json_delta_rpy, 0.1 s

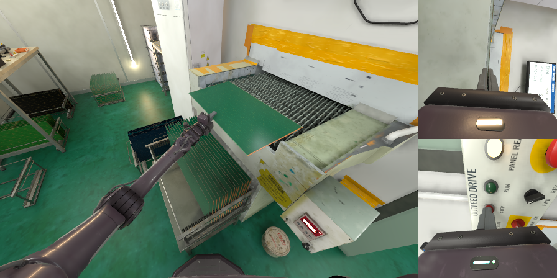R 397 -808 1349, 60 -79 5, -9 -13 -99, 0. L 781 -53 876, 82 -57 5, -3 5 100, 1. Base. Head -2 44. Camera 137 -6 1318, 71 -2 -70, -3 -100 0

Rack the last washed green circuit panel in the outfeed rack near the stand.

{"left": {"position": {"x": 0.0, "y": -0.3, "z": 0.3}, "grip": 0.00}}
